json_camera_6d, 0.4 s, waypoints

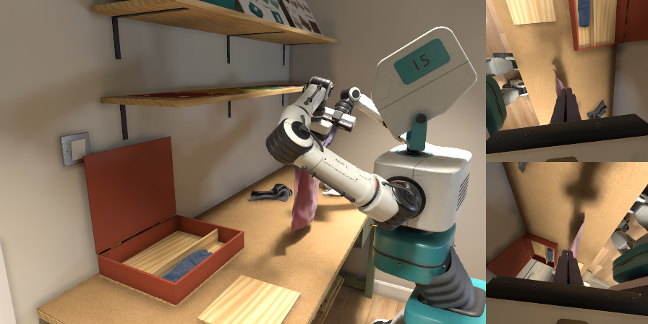R 306 -47 1356, -49 86 -17, 83 39 -40, 2. L 177 8 1136, -17 85 49, -83 -40 40, 2. Base. Camera 596, -1 -97 -25
{"right": {"position": [0.306, -0.047, 1.356], "rotation": [0.273, 0.334, 0.902, 0.831, 0.391, -0.396], "gripper": 0.002}, "left": {"position": [0.177, 0.008, 1.136], "rotation": [-0.533, 0.340, -0.775, -0.828, -0.395, 0.397], "gripper": 0.002}, "base": [0.000, 0.000, 0.000]}

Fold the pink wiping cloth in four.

{"right": {"position": [0.312, -0.041, 1.356], "rotation": [0.275, 0.351, 0.895, 0.834, 0.376, -0.404], "gripper": 0.003}, "left": {"position": [0.181, 0.014, 1.133], "rotation": [-0.522, 0.310, -0.795, -0.834, -0.381, 0.399], "gripper": 0.003}, "base": [0.000, 0.000, 0.000]}
